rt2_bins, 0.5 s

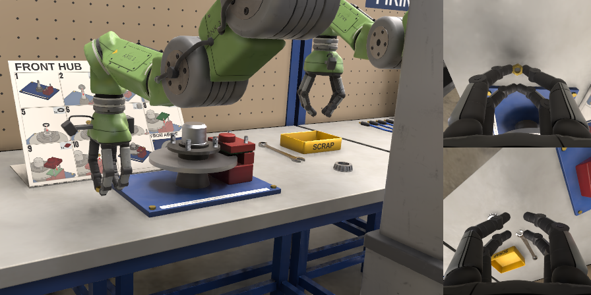R 481 -332 172, 0 0 -100, 52 86 0, 21, tips 18 -19 147, 18 19 146, -18 19 147, -18 -19 147. L 493 219 48, 0 0 -100, 100 -1 0, 12, tips 18 14 146, 18 -14 146, -18 -6 144, -18 6 144. Base. Camera -394 571 364, 80 -55 -24, -56 -83 5

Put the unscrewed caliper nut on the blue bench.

0 128 128 128 128 128 128 210 128 128 128 128 128 128 128 128 128 128 128 128 127 127 105 128 128 128 255 128 128 128 128 128 128 128 128 128 128 128 128 128 128 128
